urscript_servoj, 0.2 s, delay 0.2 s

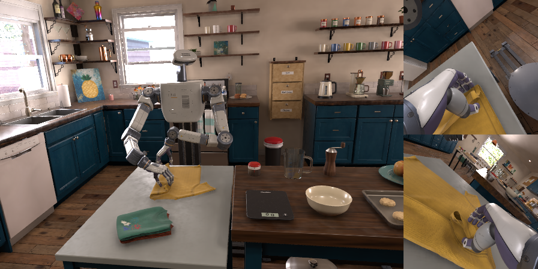R joints 46 14 -44 57 87 -72 -77, 586 -18 835, -2 24 -97, -7 97 24, 41, tips 14 19 124, 21 75 125, 4 75 125, -13 75 122, -28 78 109. L joints 37 14 -77 113 41 -79 0, 302 -84 832, -2 21 -98, -7 98 21, 42, tips 15 -19 124, 21 -75 125, 4 -75 125, -13 -76 122, -28 -77 109. Torso joints 746. Base. Camera 1918 366 1481, -96 -12 -27, -12 99 -4
servoj([0.8008, 0.2442, -0.7697, 1.0017, 1.5268, -1.2604, -1.3491]) # right
rq_move(145) # right
set_thumb([0.014, 0.019, 0.124]) # right
set_index([0.021, 0.075, 0.125]) # right
set_middle([0.004, 0.075, 0.125]) # right
set_ring([-0.013, 0.075, 0.122]) # right
set_little([-0.028, 0.078, 0.109]) # right
servoj([0.6393, 0.2525, -1.3397, 1.9650, 0.7073, -1.3811, -0.0083]) # left
rq_move(144) # left
set_thumb([0.015, -0.019, 0.124]) # left
set_index([0.021, -0.075, 0.125]) # left
set_middle([0.004, -0.075, 0.125]) # left
set_ring([-0.013, -0.076, 0.122]) # left
set_little([-0.028, -0.077, 0.109]) # left
set_torso([0.746])
set_base([0.000, 0.000, 0.0000])

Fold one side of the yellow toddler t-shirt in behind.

servoj([0.7908, 0.2502, -0.7683, 1.0083, 1.5265, -1.2581, -1.3531]) # right
set_thumb([0.015, 0.019, 0.124]) # right
servoj([0.6365, 0.2696, -1.3375, 1.9762, 0.7101, -1.3769, -0.0129]) # left
rq_move(143) # left
set_thumb([0.015, -0.018, 0.124]) # left
set_middle([0.004, -0.076, 0.125]) # left
set_little([-0.028, -0.078, 0.109]) # left
